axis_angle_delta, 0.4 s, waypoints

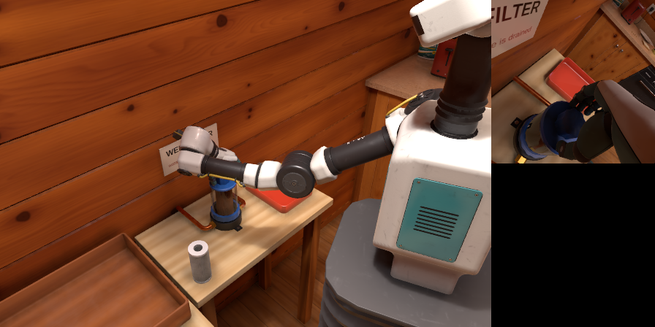R 575 -250 194, 0 0 -100, -28 -96 0, 57, tips 15 10 124, 21 83 126, 4 83 125, -12 83 122, -28 86 110. Base. Camera 59 612 956, 36 -73 -58, -91 -42 -4

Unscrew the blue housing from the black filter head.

position: 0.0 0.0 0.0; rotation: 0.16 -0.15 0.98 1.4; gripper: 4.7; thumb: 0.0 0.8 0.0; index: 0.0 -0.7 0.0; middle: 0.0 -0.7 0.0; ring: 0.0 -0.7 0.0; little: 0.0 -0.6 0.0
